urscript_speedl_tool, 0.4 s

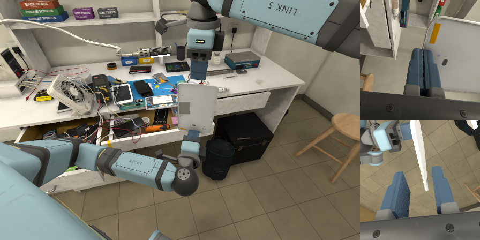R 50 197 394, 0 100 0, 19 0 98, 32. L 47 428 381, 20 0 98, 0 -100 0, 0. Camera 555, 0 69 73, 100 0 0

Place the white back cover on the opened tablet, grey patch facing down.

speedl(in_tool([0.001, 0.001, 0.016, 0.00, 0.00, 0.00]), a=5) # right
rq_move(169) # right
speedl(in_tool([0.001, 0.000, 0.002, 0.00, 0.00, 0.00]), a=5) # left
rq_move(255) # left
